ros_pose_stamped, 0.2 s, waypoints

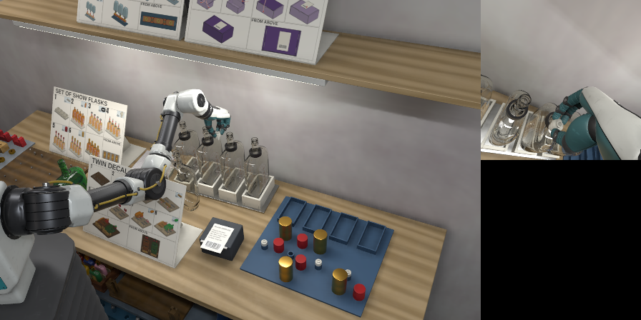R 593 -549 311, -1 1 -100, 74 -67 -1, 12, tips 15 33 124, 25 60 125, 6 61 125, -10 43 56, -22 42 51. Base. Camera -768 -671 1328, 76 3 -65, -3 -100 -8
pose: {position: {x: 0.5930, y: -0.5494, z: 0.3107}, orientation: {x: -0.914, y: -0.407, z: 0.002, w: 0.004}}
gripper: {position: 0.0122}
thumb: {thumb_x: 0.0151, thumb_y: 0.0333, thumb_z: 0.1239}
index: {index_x: 0.0247, index_y: 0.0600, index_z: 0.1251}
middle: {middle_x: 0.0063, middle_y: 0.0610, middle_z: 0.1249}
ring: {ring_x: -0.0101, ring_y: 0.0432, ring_z: 0.0559}
little: {little_x: -0.0221, little_y: 0.0418, little_z: 0.0511}
base: {forward: 0.0000, left: 0.0000, turn_left: 0.000}

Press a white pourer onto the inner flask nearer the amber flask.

pose: {position: {x: 0.6507, y: -0.5142, z: 0.3488}, orientation: {x: -0.888, y: -0.460, z: 0.002, w: -0.001}}
gripper: {position: 0.0002}
thumb: {thumb_x: 0.0180, thumb_y: 0.0587, thumb_z: 0.1135}
index: {index_x: 0.0211, index_y: 0.0472, index_z: 0.1205}
middle: {middle_x: 0.0053, middle_y: 0.0487, middle_z: 0.1193}
ring: {ring_x: -0.0102, ring_y: 0.0435, ring_z: 0.0556}
little: {little_x: -0.0217, little_y: 0.0419, little_z: 0.0513}
base: {forward: 0.0009, left: 0.0004, turn_left: 0.000}
